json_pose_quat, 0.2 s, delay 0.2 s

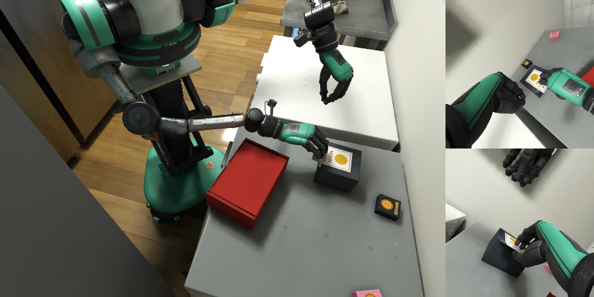R 614 222 84, 60 40 -69, 58 38 72, 10, tips 15 34 124, 21 60 125, 4 58 125, -12 56 122, -28 57 109. L 538 282 205, 4 -8 -100, -99 -17 -2, 0, tips 15 -44 124, 21 -54 125, 4 -50 126, -13 -51 122, -28 -53 110. Base. Camera 846 -299 720, -50 35 -79, 57 82 0
{"right": {"position": [0.614, 0.222, 0.084], "rotation": [0.185, 0.436, 0.810, 0.345], "gripper": 0.010, "thumb": [0.015, 0.034, 0.124], "index": [0.021, 0.060, 0.125], "middle": [0.004, 0.058, 0.125], "ring": [-0.012, 0.056, 0.122], "little": [-0.028, 0.057, 0.109]}, "left": {"position": [0.538, 0.282, 0.205], "rotation": [0.018, 0.763, -0.644, 0.039], "gripper": 0.000, "thumb": [0.015, -0.044, 0.124], "index": [0.021, -0.054, 0.125], "middle": [0.004, -0.050, 0.126], "ring": [-0.013, -0.051, 0.122], "little": [-0.028, -0.053, 0.110]}, "base": [0.000, 0.000, 0.000]}

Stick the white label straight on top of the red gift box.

{"right": {"position": [0.612, 0.221, 0.085], "gripper": 0.000, "thumb": [0.015, 0.040, 0.124], "index": [0.021, 0.053, 0.125], "middle": [0.004, 0.050, 0.125], "ring": [-0.012, 0.051, 0.122], "little": [-0.028, 0.052, 0.109]}, "left": {"position": [0.537, 0.282, 0.205], "thumb": [0.015, -0.046, 0.123], "index": [0.021, -0.051, 0.124], "middle": [0.004, -0.049, 0.125]}}
